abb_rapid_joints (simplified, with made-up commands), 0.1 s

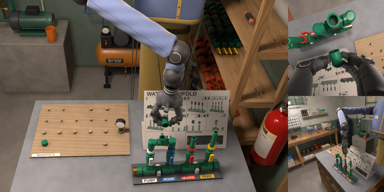R joints 98 14 -113 90 -71 7 -93, 792 21 1073, 0 -2 -100, -21 -98 2, 20, tips 0 -22 176, 15 21 178, -15 21 178. Torso joints 915. Base. Camera 1747 -44 2092, -73 -3 -68, -8 100 5
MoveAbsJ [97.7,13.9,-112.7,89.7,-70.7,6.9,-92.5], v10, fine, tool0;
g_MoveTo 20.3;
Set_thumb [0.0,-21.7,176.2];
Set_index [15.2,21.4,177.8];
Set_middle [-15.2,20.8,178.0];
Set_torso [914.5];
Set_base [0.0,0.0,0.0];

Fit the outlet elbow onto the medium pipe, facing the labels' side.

MoveAbsJ [100.1,8.5,-114.6,84.8,-69.3,11.3,-92.4], v400, fine, tool0;
g_MoveTo 5.4;
Set_thumb [0.0,-16.1,174.6];
Set_index [15.2,17.4,176.8];
Set_middle [-15.2,16.3,177.0];
Set_torso [915.5];
